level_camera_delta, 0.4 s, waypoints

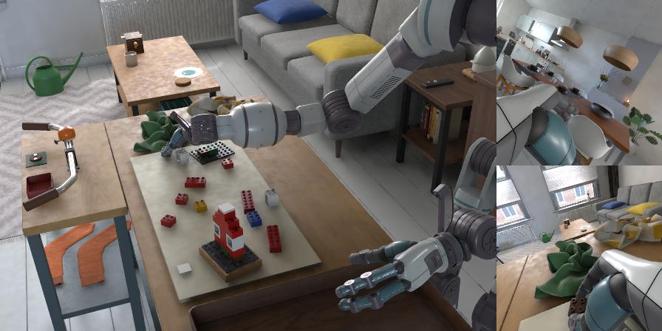R -316 992 1767, -69 71 12, 20 2 98, 13, tips 21 35 153, 24 81 155, 9 54 83. L 160 743 824, -90 39 19, 29 22 93, 119, tips 21 14 152, 30 -130 154, 6 -130 154. Base. Camera 1030, -2 52 86, 100 4 0

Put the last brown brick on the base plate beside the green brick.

R518455504500487500487t501511497i501489497m500500496 L500500500 B500501500
